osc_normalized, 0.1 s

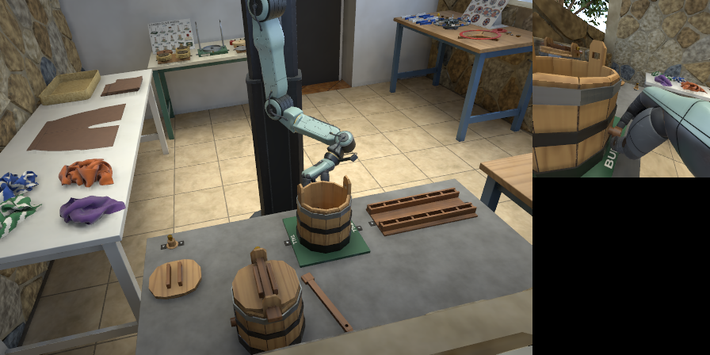R 475 139 69, 49 -12 -86, 23 -94 26, 8, tips 21 36 149, 21 73 150, 8 54 76, -13 51 67. Base. Camera 1584 55 935, -83 -7 -56, -3 100 -8

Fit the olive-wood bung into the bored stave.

[0.019, 0.004, -0.001, 0.000, 0.000, 0.000, 1.00, 0.000, 0.000, 0.000, 0.000, 0.000, 0.000, 0.000, 0.000, 0.000, 0.000, 0.000, 0.000, 0.000, 0.000, 0.000]
